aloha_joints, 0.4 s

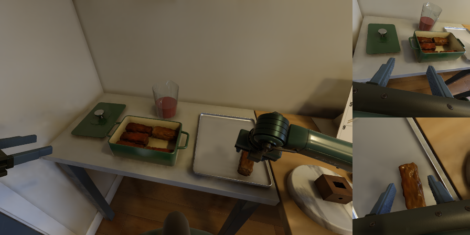R joints 57 55 -68 124 -135 96 90, 440 -251 838, 39 -21 -90, -47 -88 0, 66. L joints -20 37 46 134 83 -75 157, 374 352 959, 75 -43 -49, -50 -87 -1, 65. Torso joints 330. Base. Head 0 40. Camera 114 0 1268, 77 0 -64, 0 -100 0
[-0.354, 0.651, 0.809, 2.342, 1.451, -1.304, 2.739, 0.59, 0.986, 0.954, -1.187, 2.169, -2.356, 1.678, 1.579, 0.60, 0.330, 0.000, 0.000, 0.000, -0.001, 0.697]

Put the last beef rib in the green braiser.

[-0.354, 0.651, 0.809, 2.341, 1.452, -1.304, 2.739, 0.59, 0.966, 0.953, -1.198, 2.160, -2.381, 1.654, 1.582, 0.60, 0.330, 0.000, 0.000, 0.000, 0.000, 0.697]
